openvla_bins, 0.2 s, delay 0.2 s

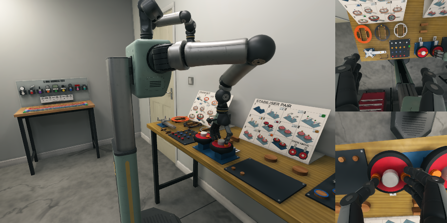R 289 147 970, 4 97 24, -49 -19 85, 53, tips 0 -36 145, 23 35 146, 0 35 147, -23 35 147. L 165 -366 1303, 3 97 24, 36 22 -91, 126, tips 0 76 145, 23 -74 147, 0 -74 147, -23 -74 147. Base. Camera 495, -3 -97 -24

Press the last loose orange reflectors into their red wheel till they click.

128 134 130 128 128 128 109 128 128 128 128 128 128 128 128 128 128 128 128 127 128 128 128 128 128 255 128 128 128 128 128 128 128 128 128 128 128 128 128 128 128
